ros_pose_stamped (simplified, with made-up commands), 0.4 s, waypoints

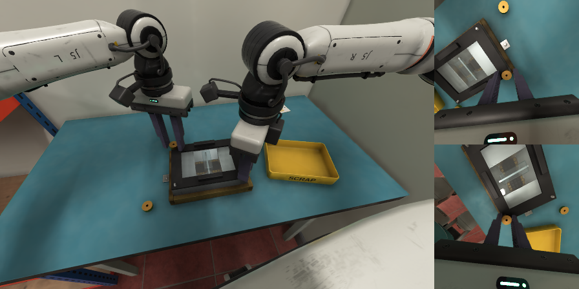R 331 -173 73, 0 0 -100, 70 -71 0, 24. L 480 -28 73, 0 0 -100, 55 83 0, 33. Base. Camera 145 -28 406, 64 -24 -73, -36 -93 0
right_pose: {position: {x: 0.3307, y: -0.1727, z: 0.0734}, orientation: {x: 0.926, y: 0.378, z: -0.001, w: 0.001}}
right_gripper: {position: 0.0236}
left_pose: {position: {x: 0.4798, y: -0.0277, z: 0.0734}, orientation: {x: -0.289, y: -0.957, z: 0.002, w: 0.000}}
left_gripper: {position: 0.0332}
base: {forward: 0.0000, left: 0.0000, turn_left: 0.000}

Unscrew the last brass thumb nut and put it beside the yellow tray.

right_pose: {position: {x: 0.3306, y: -0.1730, z: 0.0729}, orientation: {x: 0.968, y: 0.250, z: 0.000, w: 0.000}}
right_gripper: {position: 0.0336}
left_pose: {position: {x: 0.4802, y: -0.0276, z: 0.0736}, orientation: {x: -0.153, y: -0.988, z: -0.001, w: 0.000}}
left_gripper: {position: 0.0142}
base: {forward: 0.0005, left: 0.0000, turn_left: 0.000}
